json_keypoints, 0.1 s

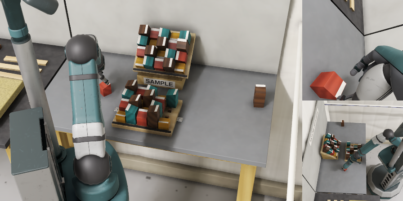R 177 596 81, 40 14 -90, -33 94 0, 31, tips 15 15 124, 15 79 126, 7 43 74. Base. Camera 52 -913 1270, 16 73 -66, 97 -25 -4
{"arm": {"points": [128.5, 579.5, 189.8, 185.5, 572.4, 81.4, 168.6, 620.3, 81.3], "thumb": [15.5, 15.2, 124.2], "index": [15.2, 78.9, 125.6], "middle": [6.6, 43.1, 74.0]}, "base": [0.0, 0.0, 0.000]}

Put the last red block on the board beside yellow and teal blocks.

{"arm": {"points": [128.1, 576.9, 176.4, 185.3, 570.7, 68.0, 168.3, 618.7, 68.3], "thumb": [15.6, 15.1, 124.1], "index": [15.3, 78.7, 125.6], "middle": [6.6, 43.2, 74.1]}}
